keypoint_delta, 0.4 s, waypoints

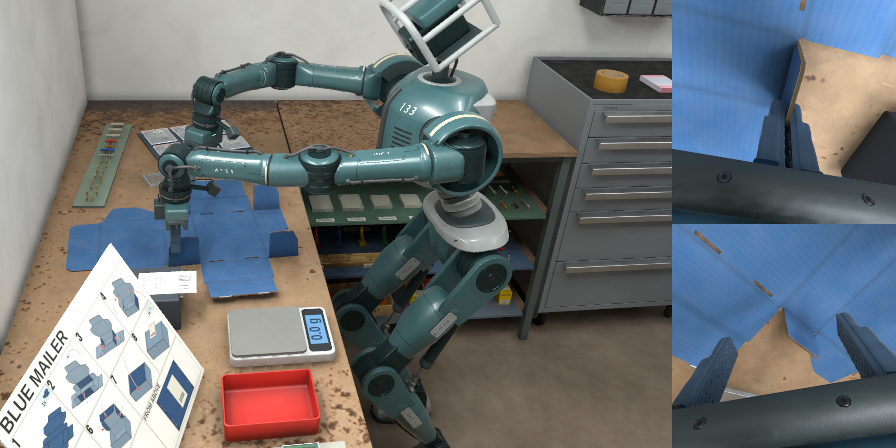R -287 791 1598, -12 99 -8, -32 -12 -94, 90. L -305 859 1361, -5 100 -1, 25 1 -97, 2. Base. Camera 913, 3 50 87, 100 -6 0

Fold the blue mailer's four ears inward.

R508498502536499495477504524 L515497505478498496480499488 B500500500
